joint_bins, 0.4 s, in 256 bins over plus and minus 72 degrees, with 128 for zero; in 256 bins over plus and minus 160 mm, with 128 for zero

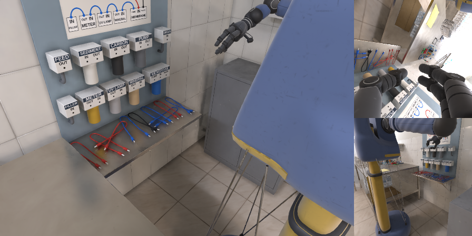R joints 11 76 -6 130 -52 32 32, 540 -251 1277, 7 89 -45, -43 44 79, 24, tips 0 -24 177, 15 23 178, -15 23 178. Torso joints 898. Base. Camera -124 678 1644, 58 -58 -57, -69 -73 4

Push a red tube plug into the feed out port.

130 123 125 128 129 127 123 41 128 128 128 128 128 128 128 128 128 128 128 128 128
